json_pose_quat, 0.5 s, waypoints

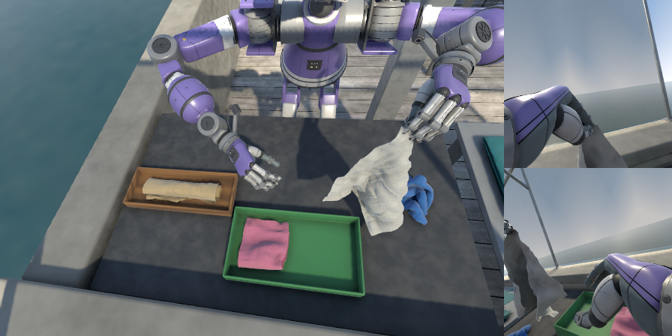R 541 -94 1025, 5 86 -51, 94 13 32, 50, tips 15 15 124, 21 79 125, 4 79 125, -12 79 122. L 551 161 1231, 55 -53 -65, -79 -6 -61, 0, tips 14 -46 122, 19 -54 125, 5 -55 124, -13 -50 122. Base. Camera 908 -39 1647, -51 -16 -85, -14 98 -11
{"right": {"position": [0.541, -0.094, 1.025], "rotation": [0.266, -0.509, -0.703, -0.419], "gripper": 0.050, "thumb": [0.015, 0.015, 0.124], "index": [0.021, 0.079, 0.125], "middle": [0.004, 0.079, 0.125], "ring": [-0.012, 0.079, 0.122]}, "left": {"position": [0.551, 0.161, 1.231], "rotation": [0.037, -0.598, 0.684, -0.417], "gripper": 0.000, "thumb": [0.014, -0.046, 0.122], "index": [0.019, -0.054, 0.125], "middle": [0.005, -0.055, 0.124], "ring": [-0.013, -0.050, 0.122]}, "base": [0.000, 0.000, 0.000]}

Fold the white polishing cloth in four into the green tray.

{"right": {"position": [0.582, -0.040, 1.016], "rotation": [0.381, -0.479, -0.677, -0.409]}, "left": {"rotation": [0.037, -0.598, 0.683, -0.417], "thumb": [0.018, -0.063, 0.114], "index": [0.019, -0.040, 0.119], "middle": [0.004, -0.050, 0.122], "ring": [-0.013, -0.051, 0.122]}}
